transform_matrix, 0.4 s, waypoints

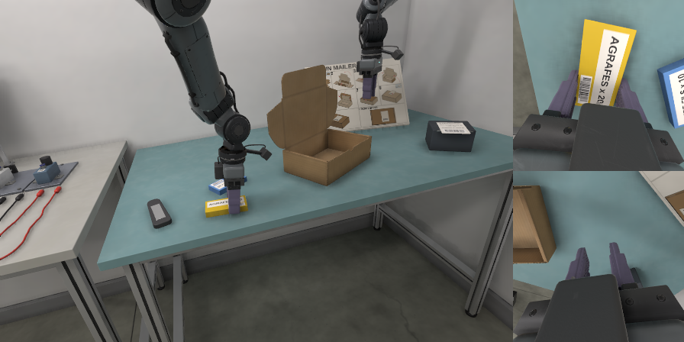R 260 -287 182, 0 0 -100, 17 -99 0, 32. L 302 340 16, 6 10 -99, 83 -56 0, 55. Base. Camera -236 703 408, 69 -58 -43, -68 -73 -10
right matrix: 0.985 0.170 0.004 0.260 0.170 -0.985 0.003 -0.287 0.004 -0.003 -1.000 0.182; gripper: 0.032
left matrix: 0.554 0.830 0.064 0.302 0.824 -0.557 0.103 0.340 0.121 -0.005 -0.993 0.016; gripper: 0.055
base: 0.000 0.000 0.000

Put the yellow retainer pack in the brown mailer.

left matrix: 0.572 0.818 0.066 0.300 0.811 -0.576 0.101 0.337 0.121 -0.004 -0.993 0.069; gripper: 0.049
